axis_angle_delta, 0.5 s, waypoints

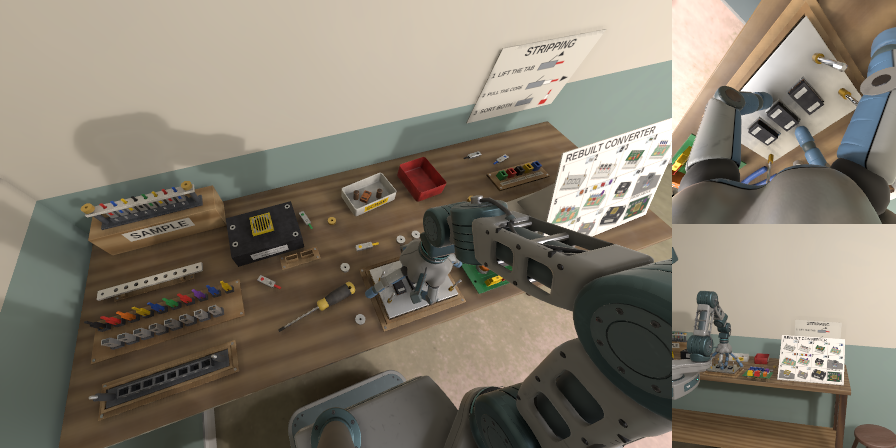R 231 386 46, 0 -1 -100, 2 100 -1, 51, tips 0 -33 158, 121 0 140, 0 36 156, -121 0 140. Base. Head 70 58. Camera -37 227 696, 18 50 -85, 94 -34 0

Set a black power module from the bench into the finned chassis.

position: 0.0 0.2 1.0; rotation: 1.00 -0.05 0.01 0.5; gripper: 5.6; thumb: 0.0 -0.4 -0.2; index: 0.4 0.0 -0.4; middle: 0.0 0.0 0.0; ring: -0.2 0.0 -0.2
base: 0.0 0.0 0.0
head: -0.1 0.0
